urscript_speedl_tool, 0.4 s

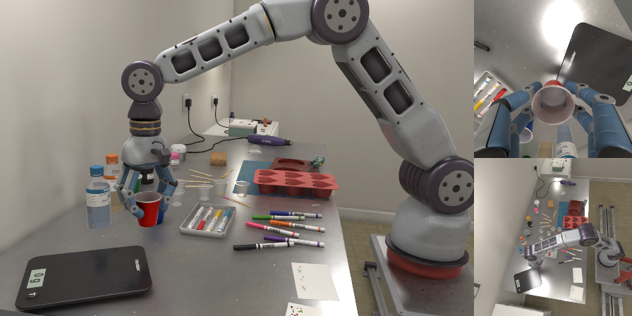R -169 309 754, 1 100 0, -78 1 -62, 33, tips 19 -24 147, 18 25 147, -18 24 147, -18 -24 147. Base. Camera 423, 1 26 97, 100 -5 0

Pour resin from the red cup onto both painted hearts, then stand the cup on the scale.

speedl(in_tool([0.035, 0.173, 0.021, 0.02, -0.02, -0.16]), a=5)
rq_move(219)
set_thumb([0.000, 0.000, 0.000])
set_index([0.000, 0.000, 0.000])
set_middle([0.000, 0.000, 0.000])
set_ring([0.000, 0.000, 0.000])
set_base([0.000, 0.000, 0.000])
